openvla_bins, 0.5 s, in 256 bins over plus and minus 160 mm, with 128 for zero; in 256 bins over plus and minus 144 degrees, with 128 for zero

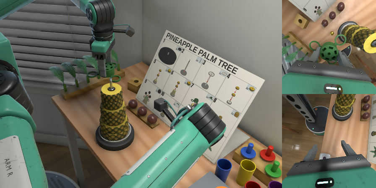R 35 164 706, -44 48 76, 56 -51 65, 83. L -126 -92 958, 0 79 61, -20 60 -77, 58. Camera 727, 0 -79 -61

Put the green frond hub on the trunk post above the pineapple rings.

128 128 128 128 128 128 192 141 113 41 128 131 131 120
